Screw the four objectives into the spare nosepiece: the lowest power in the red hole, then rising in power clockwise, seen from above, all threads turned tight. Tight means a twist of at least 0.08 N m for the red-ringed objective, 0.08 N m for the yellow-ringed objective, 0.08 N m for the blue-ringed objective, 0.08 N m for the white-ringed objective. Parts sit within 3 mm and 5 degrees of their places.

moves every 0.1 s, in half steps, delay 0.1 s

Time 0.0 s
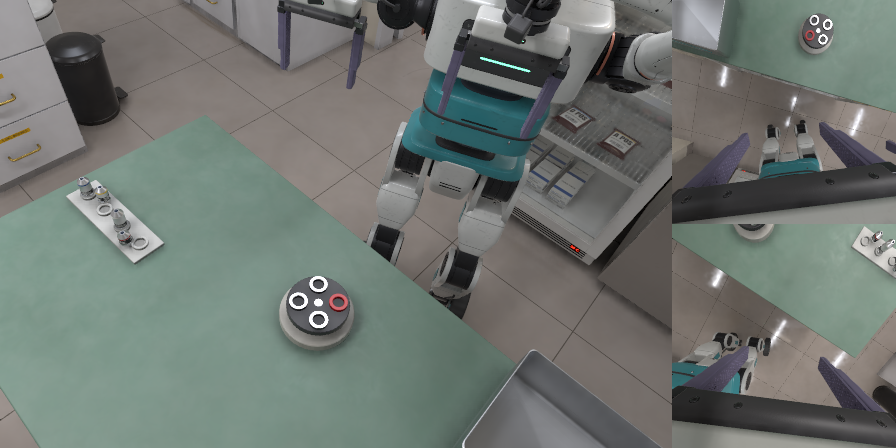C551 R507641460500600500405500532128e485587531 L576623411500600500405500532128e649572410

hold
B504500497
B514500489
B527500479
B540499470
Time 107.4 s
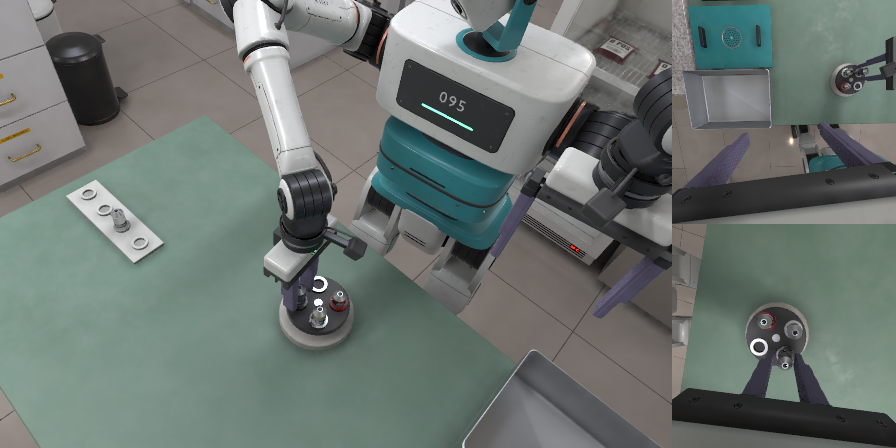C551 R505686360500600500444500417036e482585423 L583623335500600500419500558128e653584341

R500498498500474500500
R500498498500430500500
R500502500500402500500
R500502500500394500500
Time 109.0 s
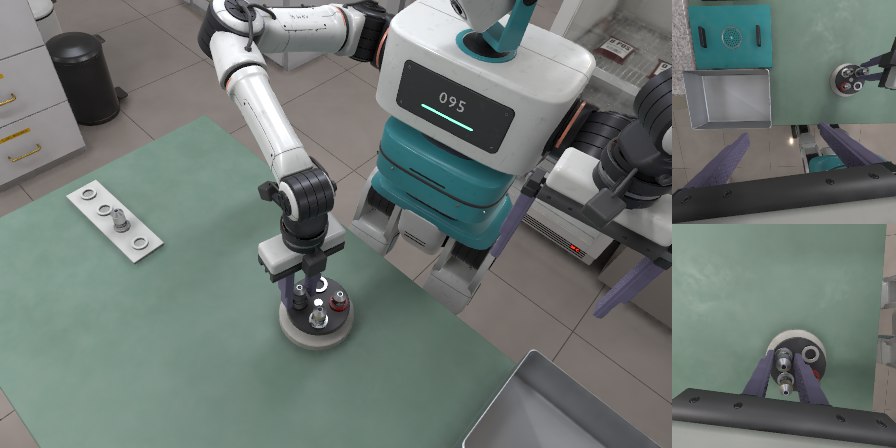C551 R505686359500600500576501564036e472601425 L583623335500600500419500558128e652584341

R500500500502392500500e496512500
R500500500500392500500
R500500500500392500500
R500500500500392500500
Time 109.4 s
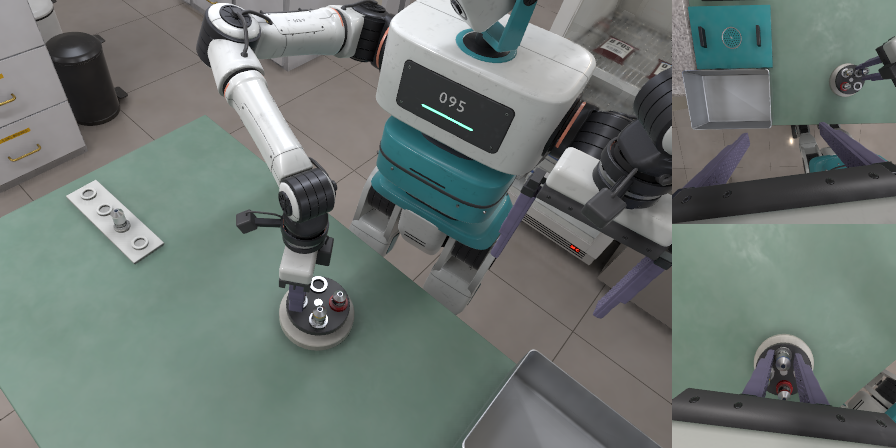C551 R505686360499600500503500600036e471604425 L583623335500600500419500558128e652584341

R500500500500392500500e498510498
R500500500500392500500
R500500500502392500500
R500502500502392500500
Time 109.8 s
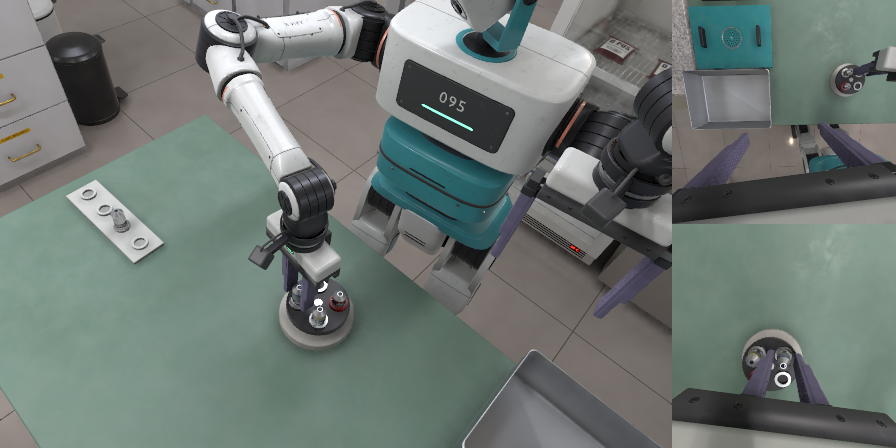C551 R505686360500600500428500570036e470607425 L583623335500600500419500558128e652584341

R500500500500418500500
R500500500500462500500
R500500500500490500500
hold
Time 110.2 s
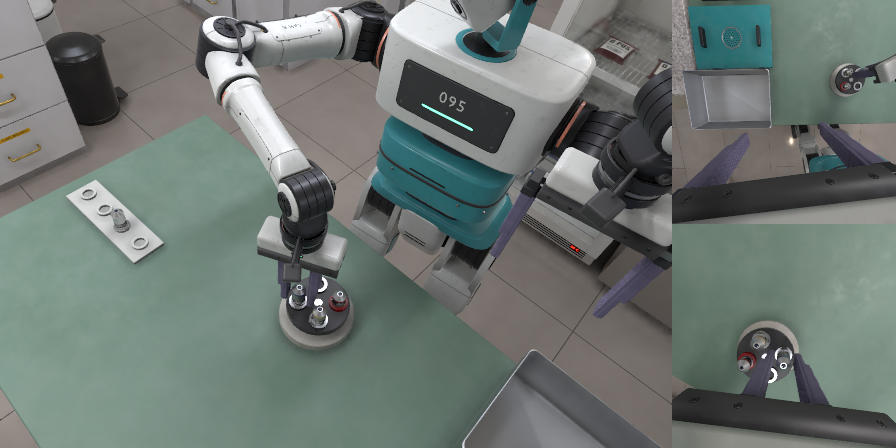C551 R505686360500600500404500528036e469609425 L583623335500600500419500558128e652584341

hold
R500500500500502500464
hold
R500500500500500500500
hold
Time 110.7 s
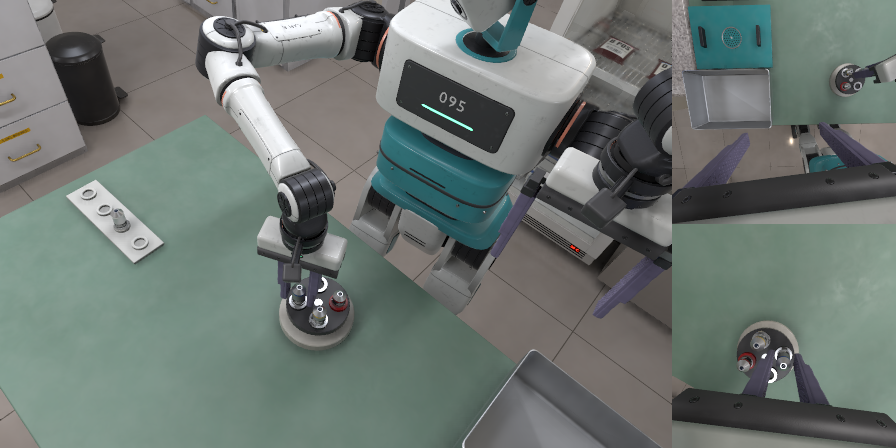C551 R505686359500600500404500528033e469609425 L583623335500600500419500558128e653584341

hold
hold
R498500502500524500500e502490500
R498500502500570500500
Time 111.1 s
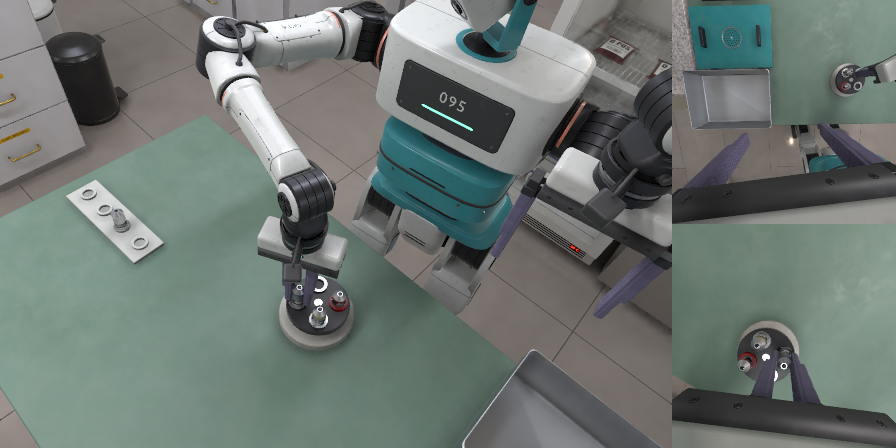C551 R505686359500600500404500528022e469609425 L583623335500600500419500558128e653584341

R498500502500600500500
R498500502500608500500
R498500502500608500500
R498500502500610500500e506482498
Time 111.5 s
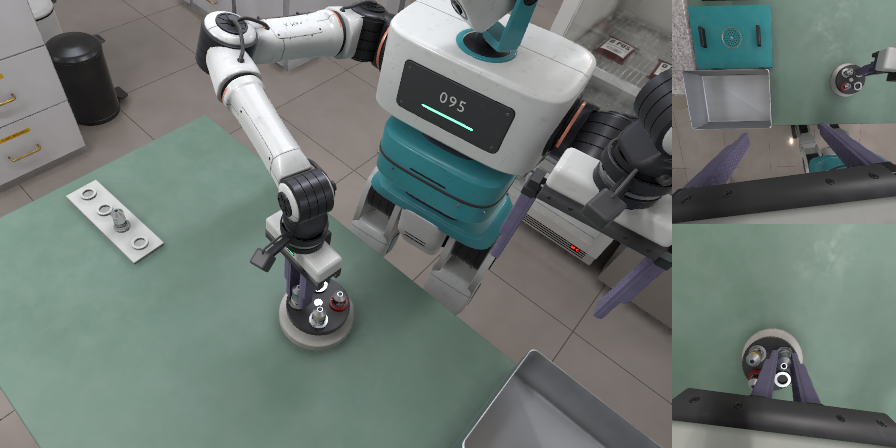C551 R505686359500600500441500581022e470607425 L583623335500600500419500558128e653584341

R498500502500610500500
R498500502500610500500
R498500502500610500500
R498500502500610500500
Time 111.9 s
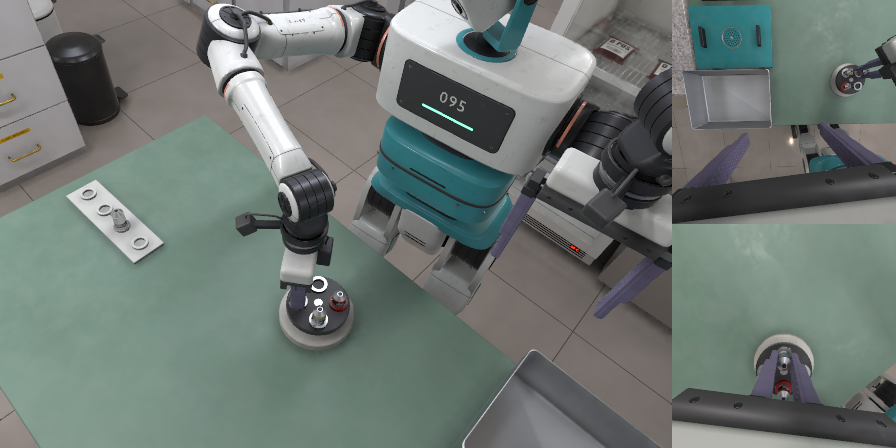C551 R505686359500600500531500595022e471603425 L583623335500600500419500558128e653584341

R498500502500610500500e508478500
R498500504500608500500
R498500504500608500500
R498500504500610500500
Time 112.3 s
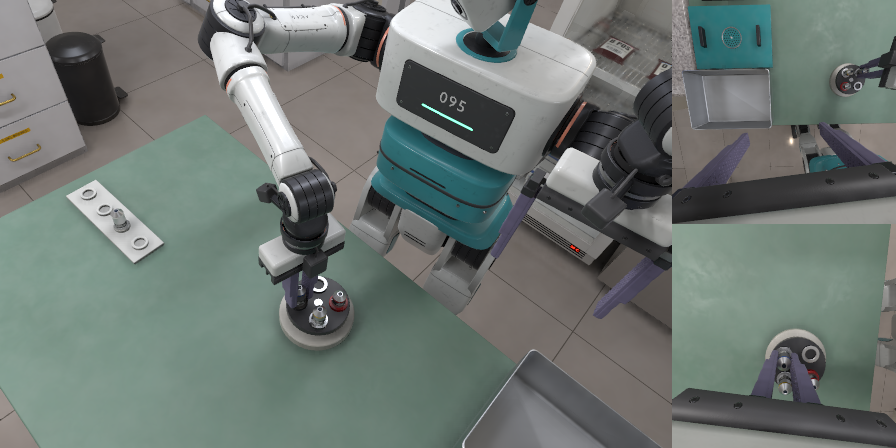C551 R505686359500600500586500550022e472600424 L583623335500600500419500558128e653584341

R498500504500610500500
R498500504500610500500
R500500504500610500500e514474498
R500500504500610500500
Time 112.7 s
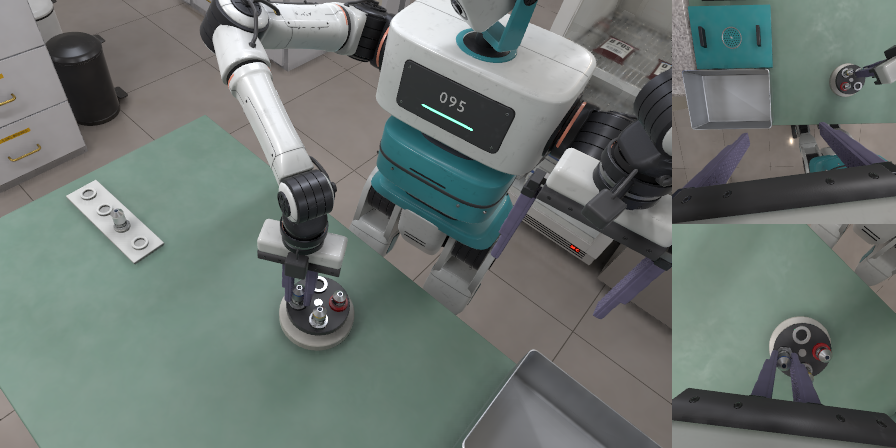C551 R505686359500600500595500470022e474597424 L583623335500600500419500558128e653584341

R500500504500608500500
R500500504500608500500
R500500504500610500500
R500500504500610500500
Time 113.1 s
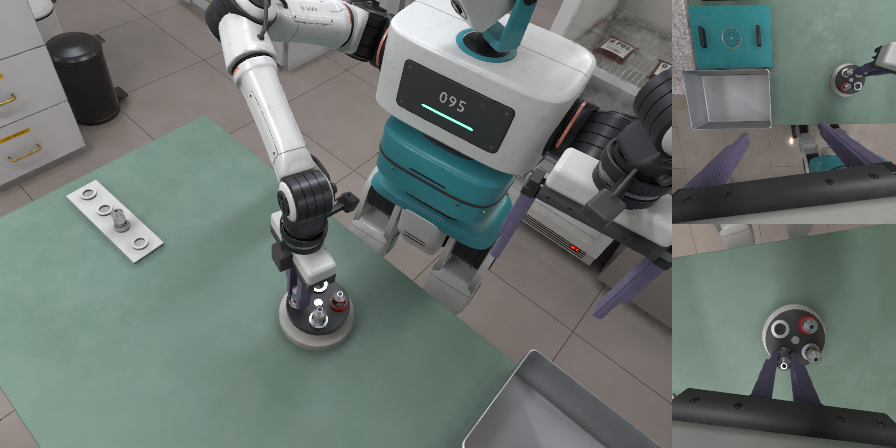C551 R505686359500600500542500409022e477592424 L583623335500600500419500558128e652584341

R500500504500610500500
R500500502500610500500e524472496
R500500502500584500500
R500500502500540500500
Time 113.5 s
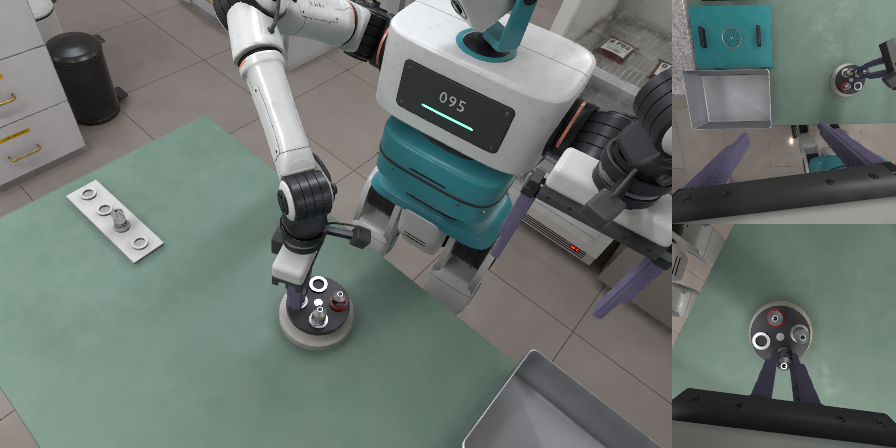C551 R505686359500600500460500408022e481587423 L583623335500600500419500558128e653584341

hold
hold
R500500502500500500514
hold
hold
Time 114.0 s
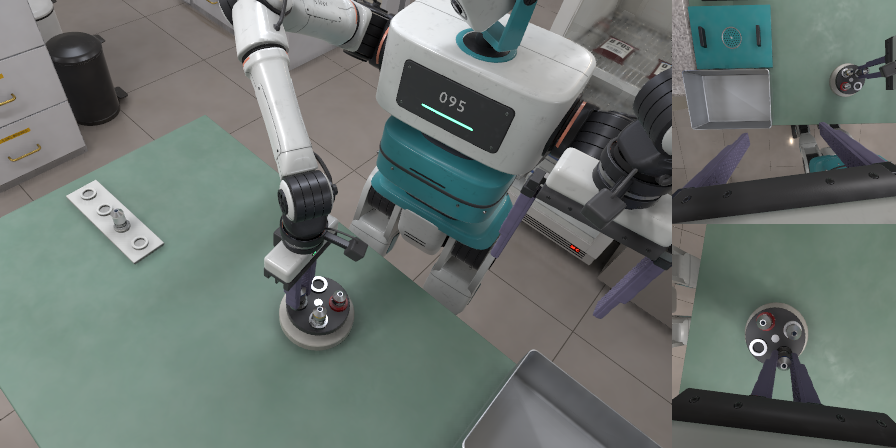C551 R505686359500600500444500417022e482586423 L583623335500600500419500558128e653584341

hold
R500498500500492500500
R500500500500454500500
R500500500500412500500
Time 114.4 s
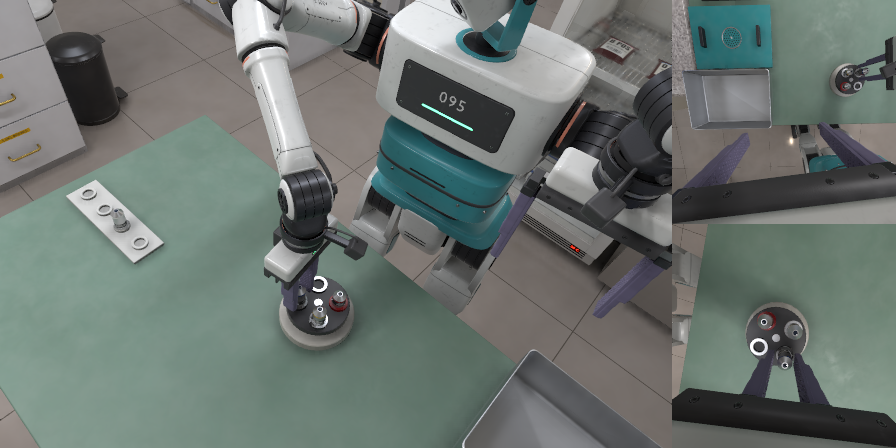C551 R505686360500600500446500416036e482586423 L583623335500600500419500558128e652584341

R500500500500394500500
R500500498500392500500
R500500498500392500500
R500500500500392500500
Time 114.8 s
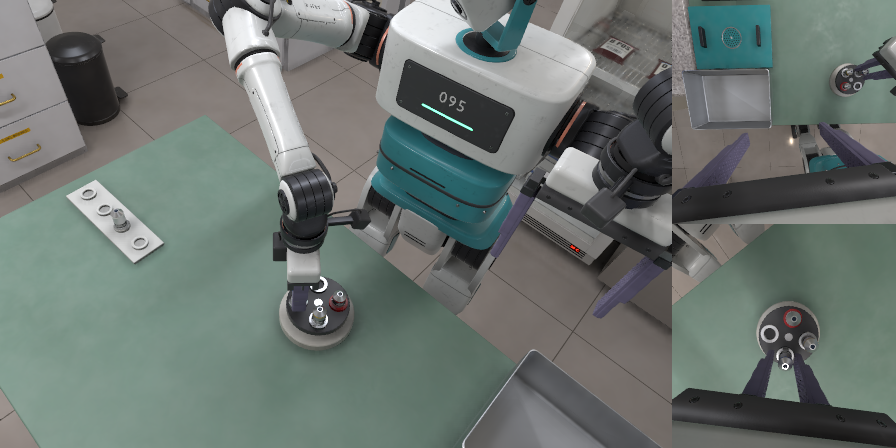C551 R505686360500600500518500402036e478591424 L583623335500600500419500558128e653584341

R500500500500392500500e490516502
R500500500500392500500
R500500500500392500500
R500500500500392500500
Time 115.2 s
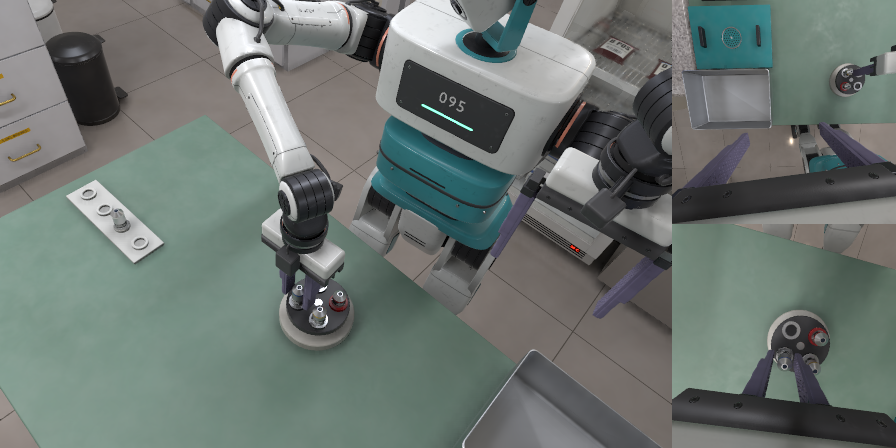C551 R505686360500600500585500448036e475595424 L583623335500600500419500558128e653584341

R500500500500392500500
R500500500500392500500
R500502500500392500500e494512500
R500500500500392500500
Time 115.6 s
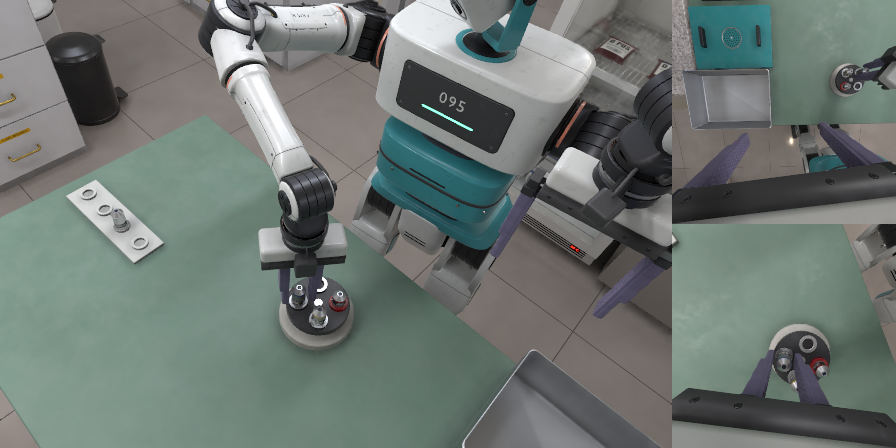C551 R505686360500600500592501538036e472601425 L583623335500600500419500558128e653584341

R500500500502394500500
R500500500502394500500
R500500498500392500500
R500500500500392500500
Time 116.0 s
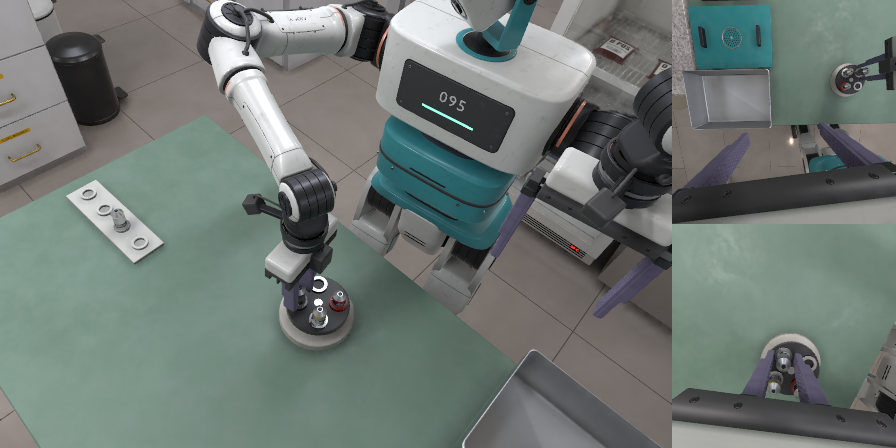C551 R505686359500600500544500590036e471603425 L583623335500600500419500558128e653584341

R500500500500392500500e498508500
R500502502502392500500
R500500500500392500500
R500500498500392500500
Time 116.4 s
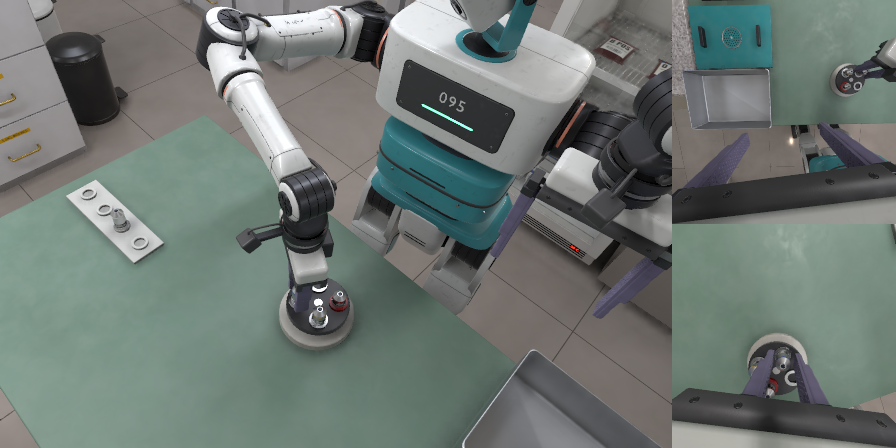C551 R505686360500600500463500593036e470606425 L583623335500600500419500558128e653584341

R500500500502392500500
R500500500500400500500e498506500
R500500500500438500500
R500500500500478500500
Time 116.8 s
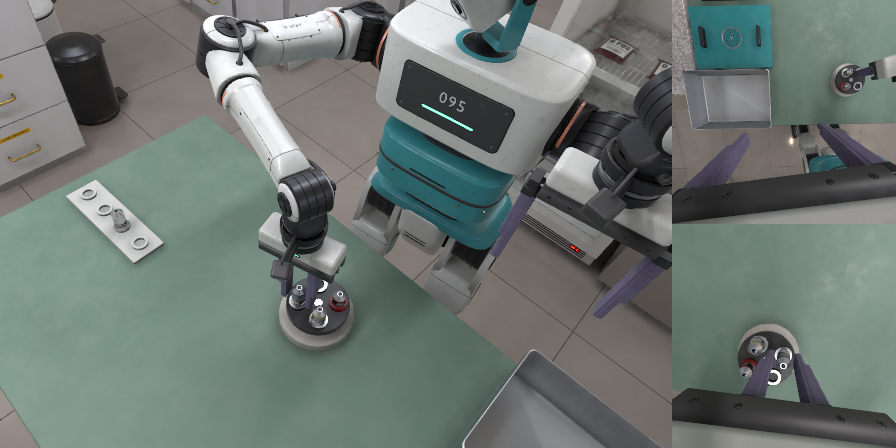C551 R505686359500600500405500532036e469609425 L583623335500600500419500558128e653584341

hold
hold
R500500502500502500464
hold
